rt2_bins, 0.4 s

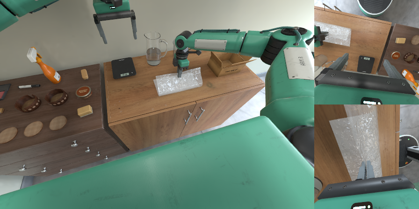R 622 -315 900, -12 0 -99, -99 3 12, 3. L 634 -17 1171, 0 0 -100, 0 100 0, 110. Camera 124 -22 1426, 52 -15 -84, -28 -96 0

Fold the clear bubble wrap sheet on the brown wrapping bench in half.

0 131 128 124 128 128 128 242 128 128 128 128 128 128 0
